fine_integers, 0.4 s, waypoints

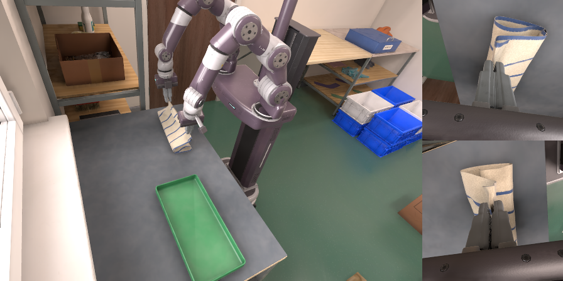R 367 -151 112, -9 7 -99, -99 11 10, 7. L 359 77 100, -11 -28 -95, 99 -10 -8, 2. Base. Camera 731 767 778, -43 -60 -67, -87 46 15
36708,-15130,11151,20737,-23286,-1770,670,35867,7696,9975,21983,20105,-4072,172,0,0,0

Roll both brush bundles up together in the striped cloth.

31456,-14740,10014,21352,-24449,-4996,555,30705,8332,5373,21690,20107,-5017,192,-4,24,0
